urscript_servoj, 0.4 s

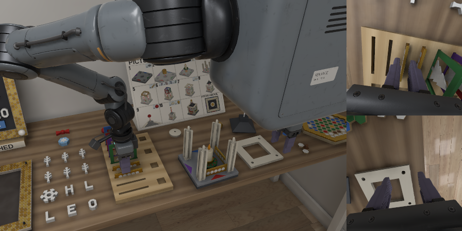R joints 66 60 -122 120 -45 -35 50, 240 -289 66, 0 0 -100, -100 1 0, 56. L joints 71 49 -119 104 -50 -22 48, 350 269 59, 0 0 -100, 100 -5 0, 20. Torso joints 670. Base. Camera -377 420 749, 76 -34 -55, -40 -92 2
servoj([1.1531, 1.0547, -2.1337, 2.0990, -0.7895, -0.6054, 0.8647]) # right
rq_move(104) # right
servoj([1.2388, 0.8477, -2.0702, 1.8232, -0.8746, -0.3834, 0.8457]) # left
rq_move(201) # left
set_torso([0.670])
set_base([0.000, 0.000, 0.0000])

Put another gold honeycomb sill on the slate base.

rq_move(103) # right
servoj([1.1977, 0.8153, -2.0810, 1.7616, -0.8244, -0.3879, 0.8166]) # left
set_base([0.000, 0.000, -0.0002])
